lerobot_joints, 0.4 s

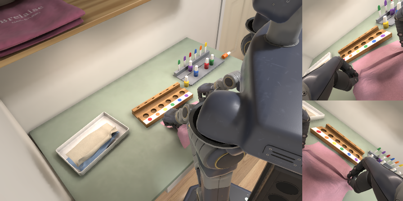R joints 16 -42 9 127 15 -46 -9, 275 -273 59, 6 5 -100, 95 -30 4, 0, tips 16 35 123, 24 47 125, 6 43 123, -10 43 56, -22 42 51. L joints 45 -3 -101 102 -24 -69 40, 333 -85 58, 1 -8 -100, -95 30 -4, 0, tips 19 -37 123, 25 -49 125, 5 -40 122, -10 -43 56, -22 -42 51. Torso joints 616. Base. Camera 25 518 895, 41 -58 -70, -86 -51 -8
{"right_j1.pos": 16.4, "right_j2.pos": -42.3, "right_j3.pos": 8.7, "right_j4.pos": 126.7, "right_j5.pos": 15.3, "right_j6.pos": -46.3, "right_j7.pos": -8.5, "right_grip.pos": 0, "right_thumb_x.pos": 15.9, "right_thumb_y.pos": 35.1, "right_thumb_z.pos": 123.1, "right_index_x.pos": 23.6, "right_index_y.pos": 47.1, "right_index_z.pos": 124.7, "right_middle_x.pos": 5.8, "right_middle_y.pos": 43.4, "right_middle_z.pos": 123.3, "right_ring_x.pos": -10.0, "right_ring_y.pos": 42.6, "right_ring_z.pos": 55.8, "right_little_x.pos": -21.8, "right_little_y.pos": 42.2, "right_little_z.pos": 50.6, "left_j1.pos": 45.4, "left_j2.pos": -3.3, "left_j3.pos": -100.5, "left_j4.pos": 101.6, "left_j5.pos": -24.5, "left_j6.pos": -68.7, "left_j7.pos": 40.1, "left_grip.pos": 0, "left_thumb_x.pos": 18.9, "left_thumb_y.pos": -37.3, "left_thumb_z.pos": 123.5, "left_index_x.pos": 24.9, "left_index_y.pos": -49.2, "left_index_z.pos": 125.4, "left_middle_x.pos": 5.3, "left_middle_y.pos": -39.9, "left_middle_z.pos": 121.7, "left_ring_x.pos": -10.0, "left_ring_y.pos": -42.9, "left_ring_z.pos": 55.8, "left_little_x.pos": -22.0, "left_little_y.pos": -42.2, "left_little_z.pos": 51.0, "t1.pos": 616.0, "forward.pos": 0.0, "left.pos": 0.0, "turn_left.pos": 0.0}

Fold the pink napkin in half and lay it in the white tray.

{"right_j1.pos": 16.4, "right_j2.pos": -42.4, "right_j3.pos": 8.9, "right_j4.pos": 128.4, "right_j5.pos": 15.1, "right_j6.pos": -47.9, "right_j7.pos": -8.2, "right_grip.pos": 0, "right_thumb_x.pos": 18.9, "right_thumb_y.pos": 65.4, "right_thumb_z.pos": 108.9, "right_index_x.pos": 17.7, "right_index_y.pos": 31.1, "right_index_z.pos": 116.1, "right_middle_x.pos": 3.7, "right_middle_y.pos": 31.3, "right_middle_z.pos": 115.0, "right_ring_x.pos": -10.2, "right_ring_y.pos": 42.8, "right_ring_z.pos": 55.6, "right_little_x.pos": -21.1, "right_little_y.pos": 41.3, "right_little_z.pos": 51.2, "left_j1.pos": 46.7, "left_j2.pos": -5.1, "left_j3.pos": -100.3, "left_j4.pos": 102.9, "left_j5.pos": -24.9, "left_j6.pos": -69.5, "left_j7.pos": 37.6, "left_grip.pos": 0, "left_thumb_x.pos": 19.5, "left_thumb_y.pos": -67.5, "left_thumb_z.pos": 108.3, "left_index_x.pos": 17.8, "left_index_y.pos": -31.3, "left_index_z.pos": 116.8, "left_middle_x.pos": 4.0, "left_middle_y.pos": -31.7, "left_middle_z.pos": 115.6, "left_ring_x.pos": -10.4, "left_ring_y.pos": -42.5, "left_ring_z.pos": 55.8, "left_little_x.pos": -21.4, "left_little_y.pos": -41.8, "left_little_z.pos": 51.0, "t1.pos": 616.1, "forward.pos": 0.0, "left.pos": -0.2, "turn_left.pos": 0.0}
